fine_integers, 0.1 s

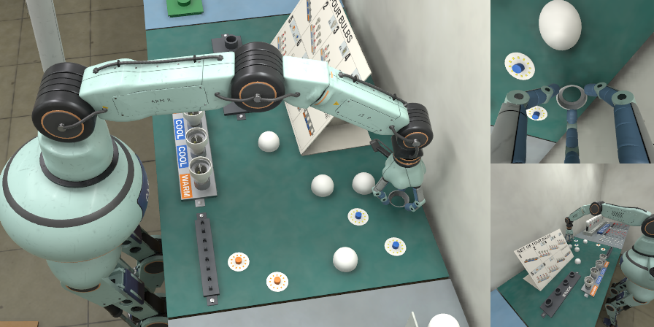R 684 -102 44, 6 -1 -100, 100 2 6, 43, tips 0 -31 146, 25 15 146, -26 14 146. Base. Camera 228 -902 1265, 7 62 -78, 99 -14 -2
68423,-10223,4398,21688,22008,494,4348,0,-3052,14600,2540,1461,14610,-2569,1429,14586,0,0,0

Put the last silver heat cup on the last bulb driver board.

65278,-7428,7597,21702,22020,468,2854,0,-2229,14354,1522,869,14273,-1572,875,14263,0,0,0
